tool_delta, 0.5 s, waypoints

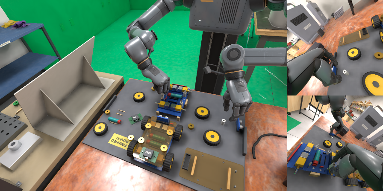R 25 488 519, 5 100 -2, 73 -5 -68, 1, tips 17 34 123, 24 57 125, 6 45 63, -14 42 56. L 280 518 395, -1 100 -5, -17 5 98, 20, tips 17 -21 124, 26 -71 125, 6 -44 75, -13 -40 66. Camera 595, -8 69 72, 99 12 0

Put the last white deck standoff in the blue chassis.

R500499506500500500499t504512496i499487494m500500500r500500500 L500500501500500500501t499501500i500500500m500500499r500500500
